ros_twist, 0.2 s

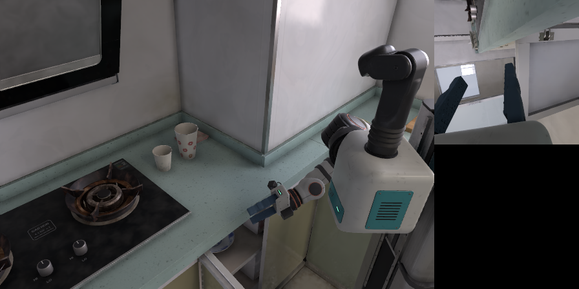R 297 -142 824, 88 33 -33, -17 -42 -89, 70. Camera 394 638 1620, 2 -83 -55, -100 -2 -1

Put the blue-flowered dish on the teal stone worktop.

twist: {linear: {x: -0.053, y: -0.026, z: -0.095}, angular: {x: 0.15, y: 0.22, z: -0.61}}
gripper: {position: 0.062}
